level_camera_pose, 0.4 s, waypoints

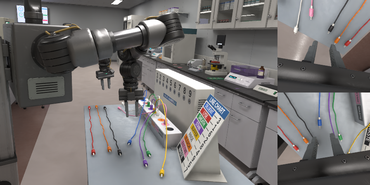R -15 363 977, 8 100 -3, 100 -8 4, 32. L -206 362 1472, 6 98 17, -87 14 -47, 32. Base. Camera 519, 1 25 97, 100 -5 0
R496591494508600497600492504032 L448590618506598517413514453032 B500500500

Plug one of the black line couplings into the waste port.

R483618476511589456597500525032 L422602607490590543403500478032
